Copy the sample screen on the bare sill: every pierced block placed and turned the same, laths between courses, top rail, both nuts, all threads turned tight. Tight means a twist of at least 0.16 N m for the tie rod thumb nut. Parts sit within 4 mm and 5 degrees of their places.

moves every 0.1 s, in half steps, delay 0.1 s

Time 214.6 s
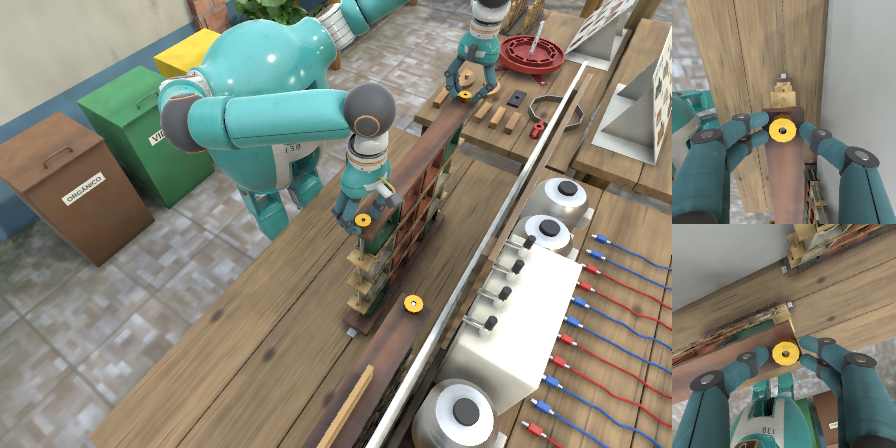C553 R505638357501600499419501442034t500474646i512525647m488525647e434598375 L570637450500600499576500435033t500526645i512475646m488475646e561592524

R498500500500386500500 L500500502500386500500
R500500500500386502500e502506498 L502500502500386498500
R500500500500386502500 L500500502500386500500
R498500500500386500500 L498500502500386500500e490484501
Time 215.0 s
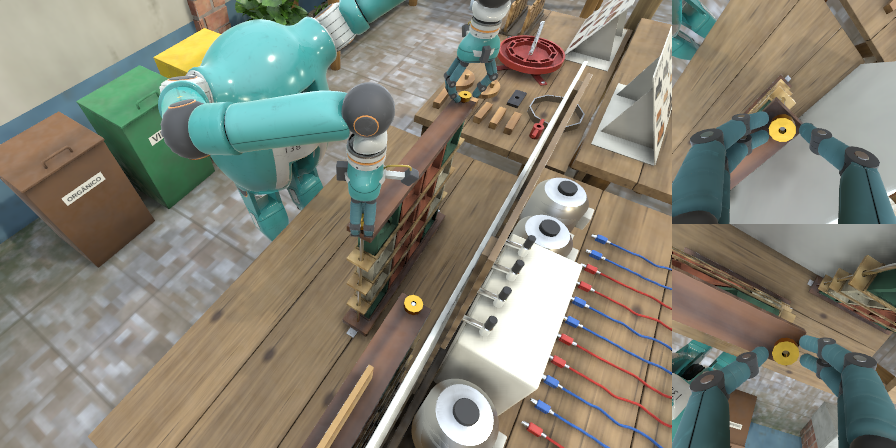C553 R505637357501600499500499400034t500474646i512525647m488525647e434600374 L570637450500600500597500524033t500526645i512475646m488475646e560589524

R498500500500386500500 L500500502500386500500
R498500500500386500500 L498498500500386500500
R500500498500396500500 L498500500500394500500e490486501
R500500500500434500500 L500500500500434500500
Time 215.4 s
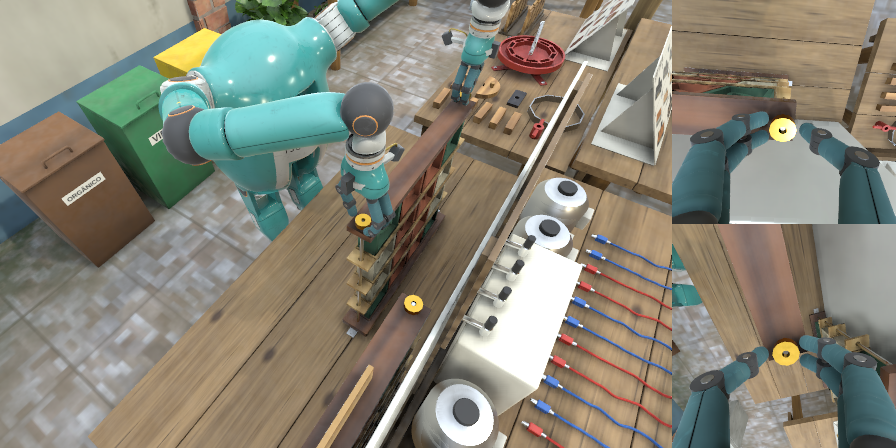C553 R505638357502600499574498433034t500474646i512525647m488525647e434602372 L570637450500600499547501588033t500526645i512475646m488475646e558586524

R500500500 L500500500500474500500
R500502500500496502500
hold
hold
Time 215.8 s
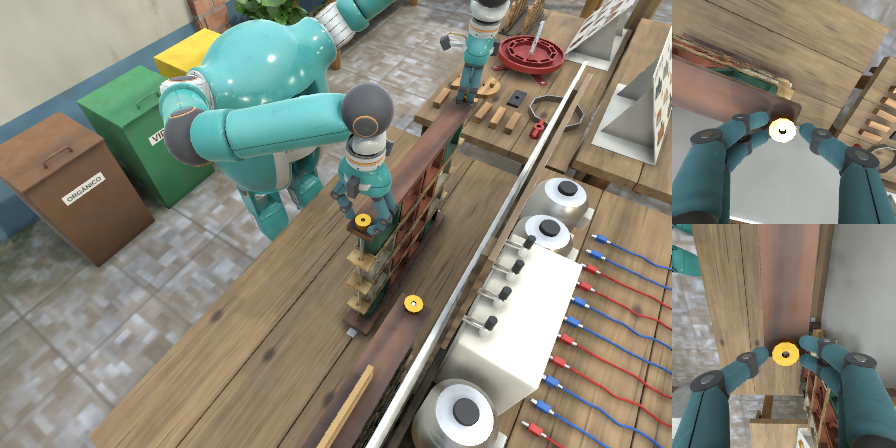C553 R505638357501600500586499449034t500474646i512525647m488525647e434603372 L570637450500600499528501596033t500526645i512475646m488475646e557585524

R500500500500502500500t500505500i500496500m500495500 L500500500500502500500t500497500i500503500m500504500
Ri500495500m500494500 L500500500500504500500t500493500i500507500m500507500
R500500500500502500500t500505500i500495500m500494500 Lt500495499i500503500m500504499
R500500500500504500500t500505500i500495500m500494500 L502500500500502500500t500499500m500502500
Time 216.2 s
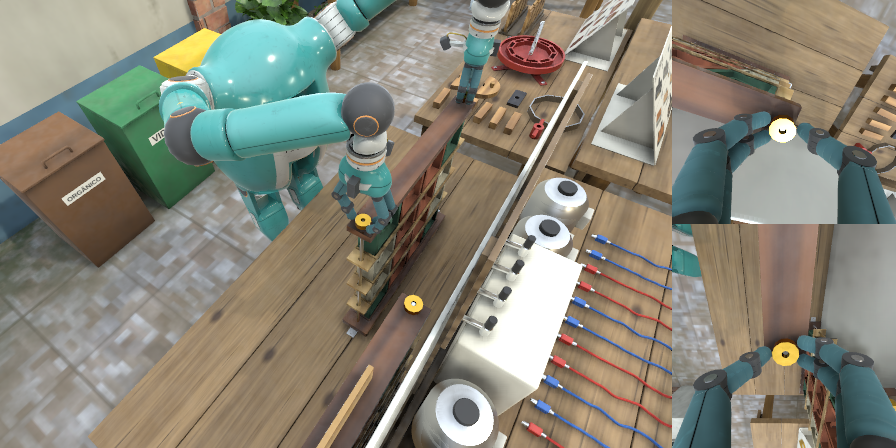C553 R505637357501600499586499448028t500477646i512523647m488522647e435602372 L570637450500600499529501596028t500523645i512478646m488478646e557585524

Rt500505500i500495500m500499500 L500500500500504500500t500499500i500504500m500504500
R500500500500508500500t500501500i500499500m500498499 L500500500500508500500t500502501
R500502500500530500500t500508497i500494498m500492497 L500500500500530500500
R500502500500558500500t500514494i500490496m500486495 L502500500500558500500t500495499i500503499m500503499
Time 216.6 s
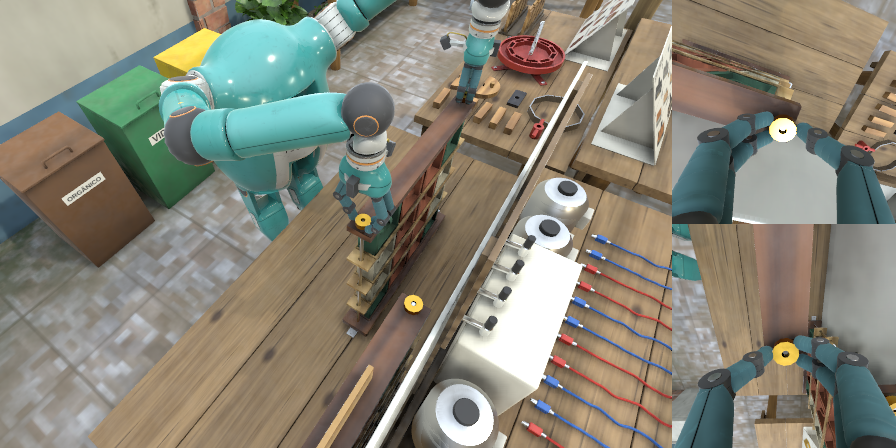C553 R505637357501600499584499445022t500480646i512519647m488521647e435602372 L570637450500600499532501595023t500521645i512481646m488481647e557585524

R500500500500584500500m500488496 L502500500500584500500t500486495i500509497m500509496
R502500500500600498500e496486506 L500500502500602500500t500479491i500515494m500515494e506508499
R502500500500610498500 L500500500500610500500i500516494m500515494
R500498500500612500500t500514494i500490497m500488496 L500498500500612500500t500480492i500517494m500517494
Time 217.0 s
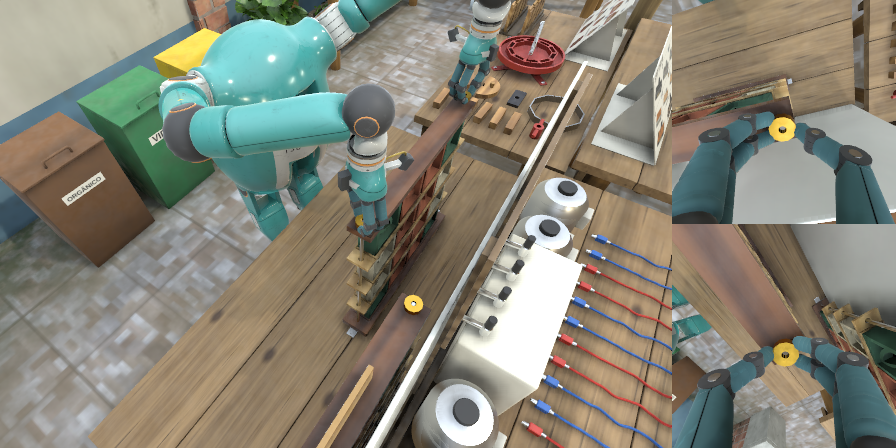C553 R505638357502600500532499405019t500481645i512517646m488518646e434601373 L570637450500600499584501554019t500519644i512482646m488483646e558587524

R502500500500612500500t500516493i500489496m500487495 L500498500500612500500
R502500500498610500500t500518492i500487495m500485495 L500498500500612500500
R500498500500610500500t500516493i500489496m500487495 L500498500500612500500e504506496
R500498500500612500500t500518492i500487495m500485495 L500500500500612500500
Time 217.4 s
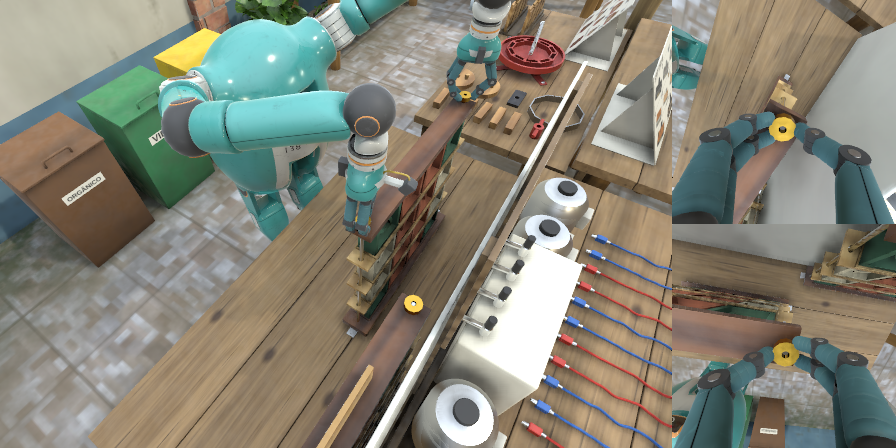C553 R505638357501600499462500408019t500482645i512517646m488518646e434599374 L570637450500600500599500484018t500519645i512482646m488484646e560591523

R500500500500612500500t500517493i500488496m500486495e499486506 L500500500500612500500
R500498500498610500500t500518492i500487495m500485495 L500498502500610500500
R500498500500612500500t500516493i500489496m500487496 L500500502500610500500t500482492i500516494m500516494
R500500500500612498500t500514495i500490497m500488497 L500500500500612500500
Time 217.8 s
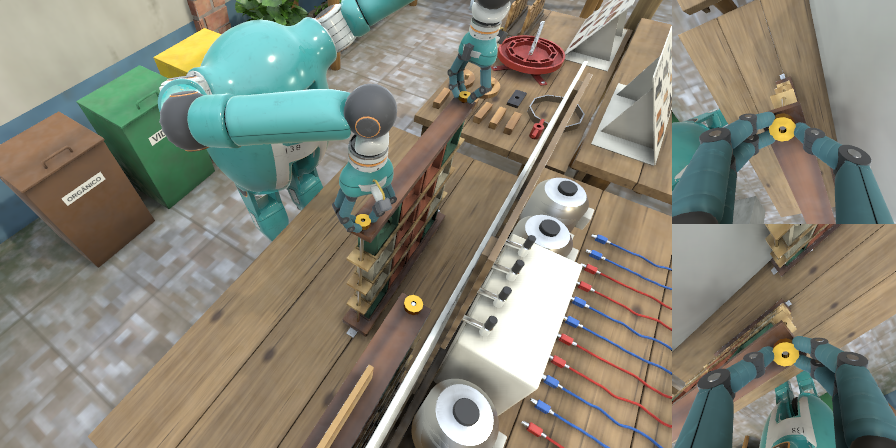C553 R505638357501600499403501475019t500482645i512517646m488518646e434597375 L570638449500600500547500412018t500519645i512482646m488484646e562593523

R500500500500610500500 L500500500500612500500e504508498
R500500500500610500500t500516493i500489496m500487495 L500500500500612500500
R500500500500610500500t500515494i500490497m500489496 L500500500500612500500i500515494m500515494
R500500500500612500500t500513495i500492497m500490496 L500500500500612500500t500483492
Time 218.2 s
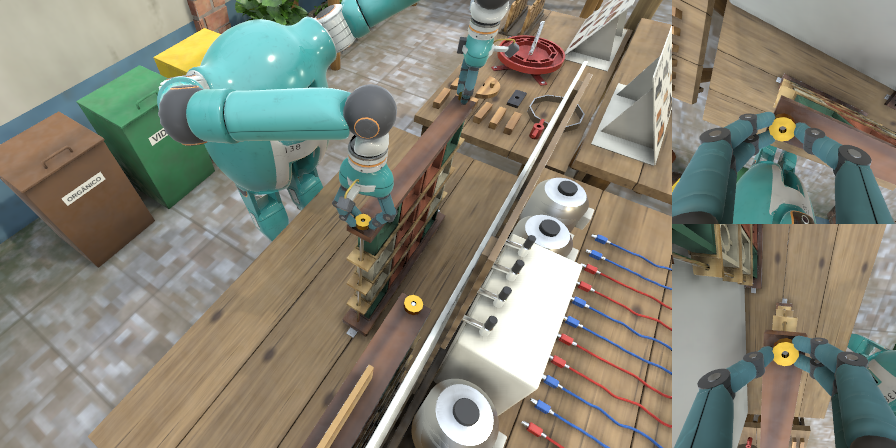C553 R505638356501600500411501545019t500481645i512517646m488518647e434595376 L570638450500600500477500403018t500519645i512482646m488484646e563595523

R500500500500612500500m500491497e499482510 L500498500500612500500e504508500
R500500500498612500500t500514494i500491497m500489496 L500498500500612500500
R500500502498610500500t500512495i500492497m500491497 L500498500500612500500
R500500502500610500500t500513495m500490497 L500498500500612502500t500481492i500516494
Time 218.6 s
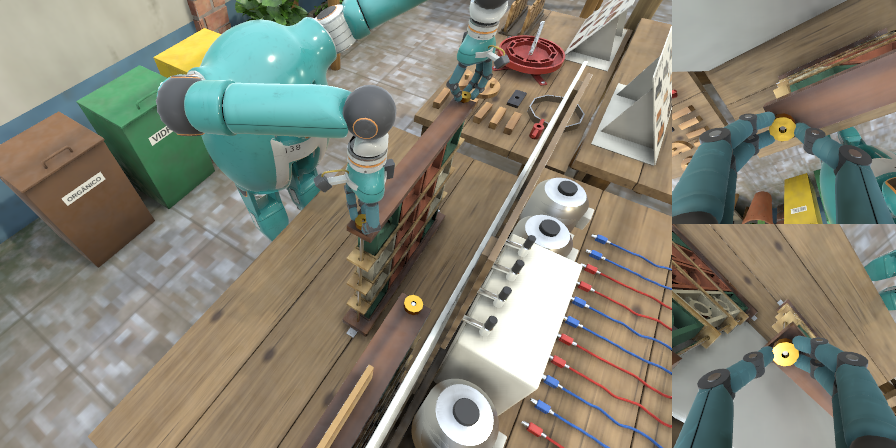C553 R505638356501600500472501596019t500481645i512517646m488518647e434592378 L569638450501600500413501451018t500519645i512482646m488484646e564598523

R500500502500610500500t500515494i500490497m500488496 L500500500500612502500e504508500
R500500502500612500500t500518492i500489496m500487495 L500500500500612500500
R500500502500612498500t500516494i500490497m500488496 L500498500500612500500
R500500502500610500500t500518492i500489496m500487495 L500498500500612502500
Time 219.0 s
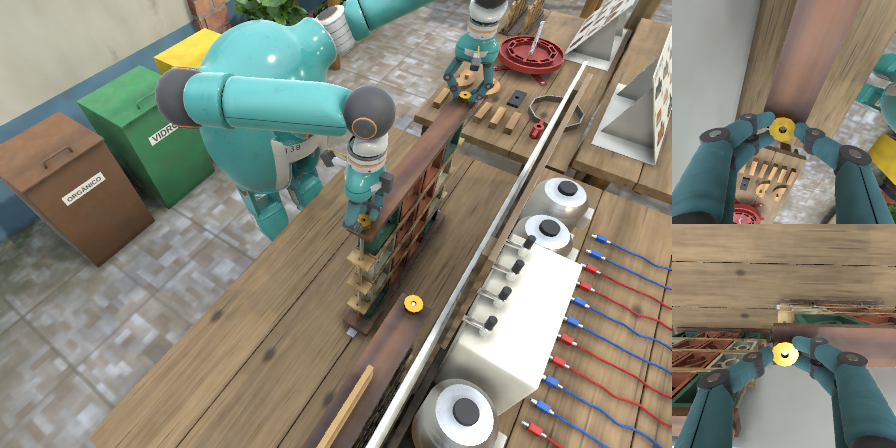C553 R505638356501600500560500580019t500481645i512517646m488517646e434589380 L570638450501600500409501541018t500519645i512482646m488484646e566600523

R500500502500610500500t500519492i500488496 L500500500500612502500e502506498
R500500502500604500500 L500500500500604500500
R500498502500566500500 L500498500500566500500
R500500500500524500500
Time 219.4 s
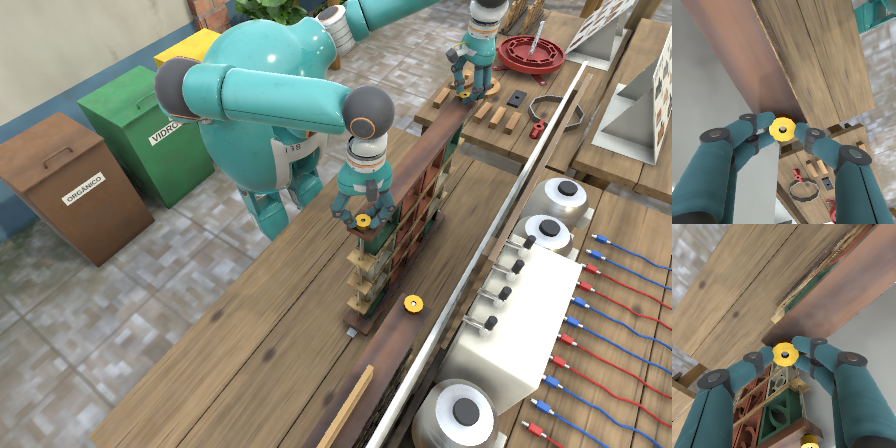C553 R505638357501600500599499517019t500481645i512517646m488517646e434586382 L570638450500600499462501593018t500519645i512482646m488484646e566602523

hold
L498498500500500500500
Rt500512496i500493498m500491498 Lt500486495i500512496m500512496
Rt500504498i500498499m500497499 Lt500495499i500504499m500504499
R500498500500498500500t500499500i500501500m500501500 L498498500500498500500t500501500i500499500m500499500
R500500500500496500500t500498500i500502500m500502500 Lt500502500i500498500m500498500
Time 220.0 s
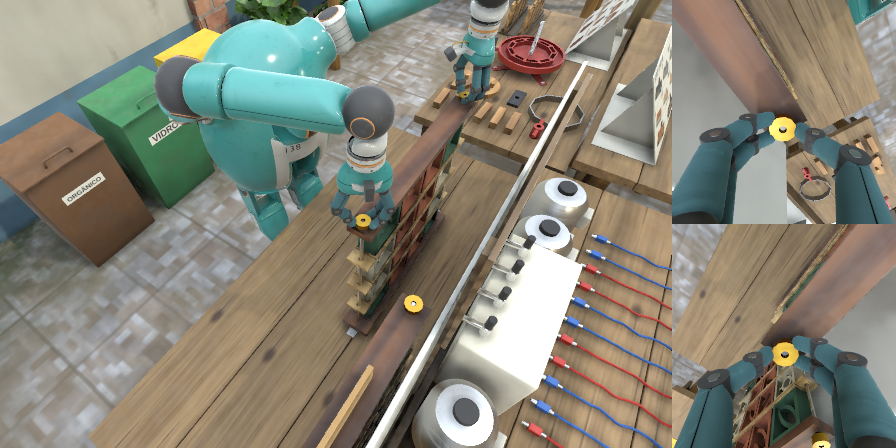C553 R505638357501600500599499512019t500481645i512517646m488518647e434586382 L570638450500600499466501594019t500519645i512482646m488484646e567603522

R500500500500494500500t500497500i500503500m500503500 L498500500502494500500t500503500i500497500m500497500
R500500500500482500500t500496500i500504500m500504500 L498500500500480500500t500504500i500496500m500496500
R500500500500464500500t500495500i500506500m500506500 L500500500500462500500t500505500i500495500m500493500
R498500500500432500500t500497500 L500500500500432500500t500503500m500493500
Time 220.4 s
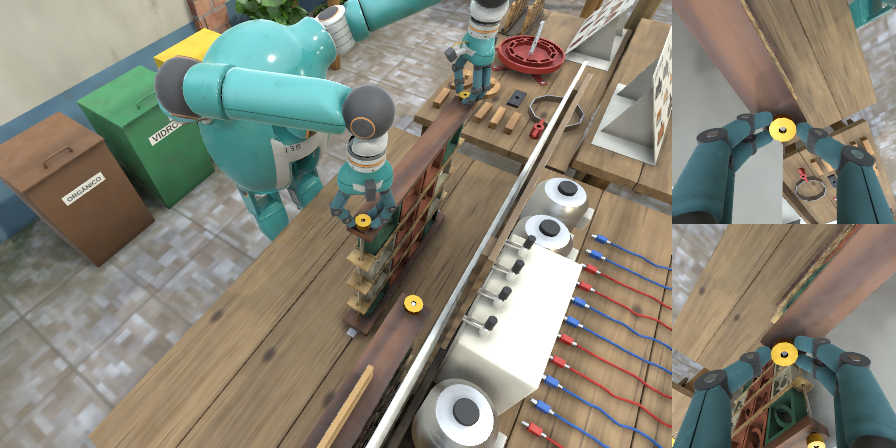C553 R505638357501600500598499519026t500477645i512520646m488521647e434586382 L570638450500600499460501592026t500523645i512479647m488480647e566603522

R500500498500402500500m500503500e499508494 L500500500500402500500m500496500
R500500498500390500500 L498500498500390500500m500499500
R500498500500388500500 L498500500500388500500e494484503
R500500500500386500500 L500500500500386500500
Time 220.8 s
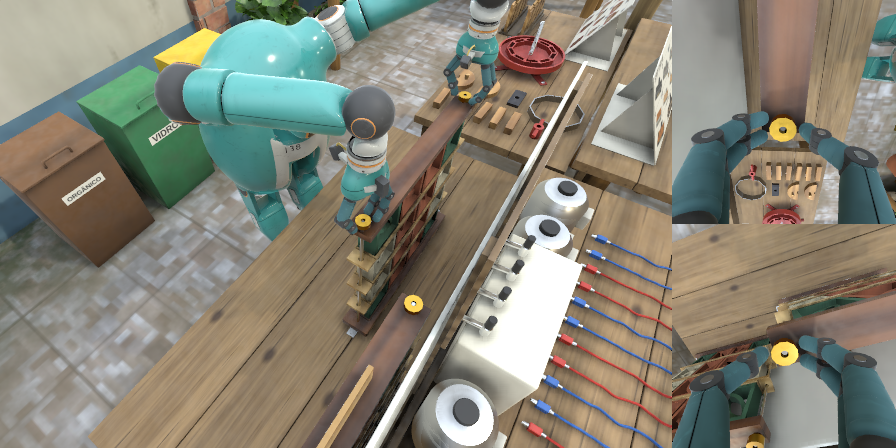C553 R505638356501600500567499574034t500474646i512524646m488525647e434588380 L570638450500600499413500549034t500526645i512475647m488474647e566601522

R502502498500386502500 L500498498500384498500t500501500
R502498500500386500500 L500498498500386498500
R502500500500386500500 L500500498500388500500e492484501
R502500500500386500500 L500500500498386500500
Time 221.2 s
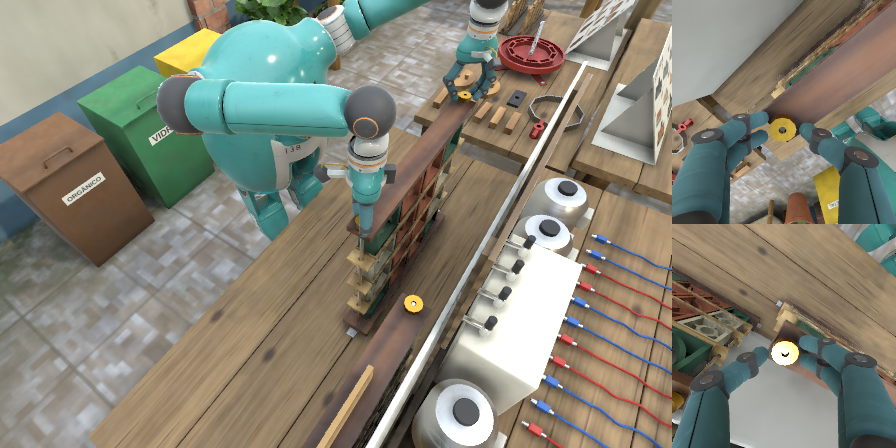C553 R505638356501600500490500599034t500474646i512525646m488525647e434592378 L570638450501600500405501468034t500526645i512475647m488475647e565599522

R502500502500386500500 L500498500498386498500
R500500502500386500500e500506496 L502502500500386500500
R500500500500386500500 L502500498500384500500
R500500500500386500500 L502500498500386500500
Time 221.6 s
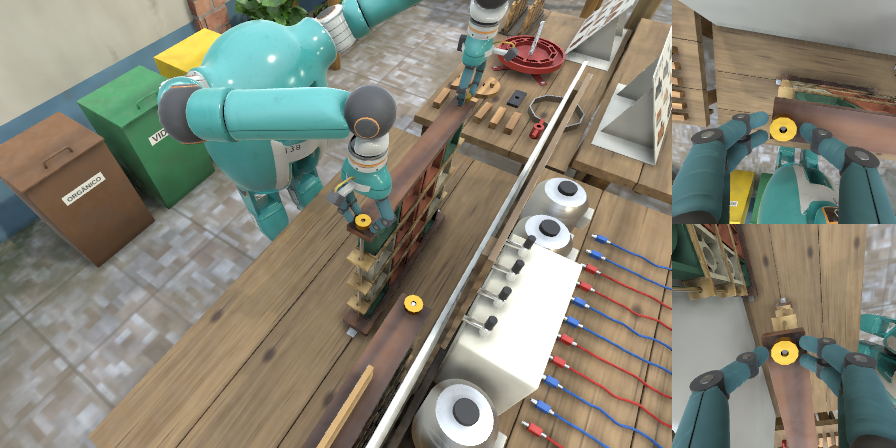C553 R505638357501600500419501558034t500474646i512525646m488525647e434594376 L570638450500600500461500408034t500526645i512475647m488475647e563596523

R500502502500386500500 L500500500500386500500e492484497
R500500502500388500500 L502500500500386500500
R500498502500386500500 L502498502500386500500
R500498500500386500500 L502500502500386500500
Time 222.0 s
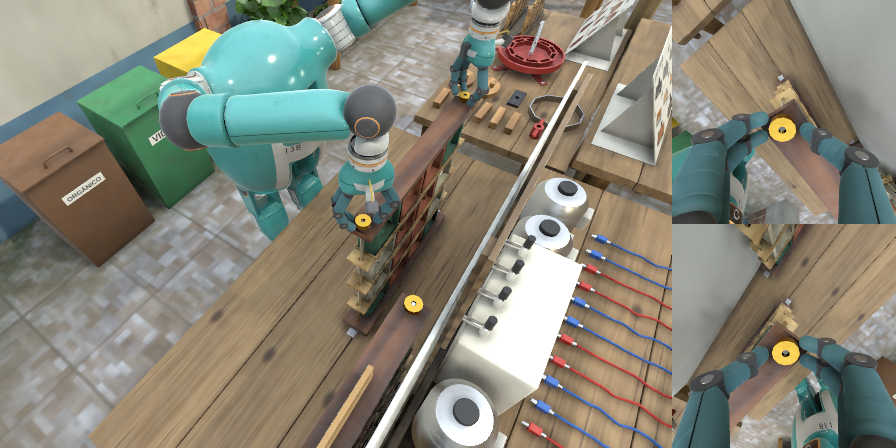C553 R505638357501600500401501489034t500474646i512525646m488525647e434597375 L570638449500600500533500406034t500526645i512475647m488475647e562593523

R500500500500386500500 L502500502500386498500e490484503
R500502502500386500500 L500500500500386498500
R498498502500386500500 L498498500500388500500
R498504500500386502500 L500502502500386500500
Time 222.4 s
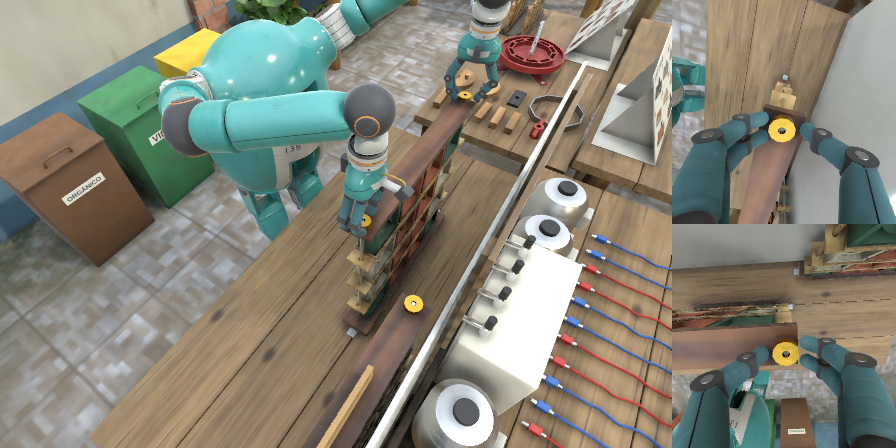C553 R505637357502600499451500413034t500474646i512525646m488525647e434599374 L570637450500600500596500472034t500526645i512475647m488475647e560590524

R500500500500388500500e498504496 L502500502500386500500e490484503
R498500500500386500500 L500498502500386500500
R498498500500386500500 L498500502500386500500
R498498500500386500500 L498498500500386498500
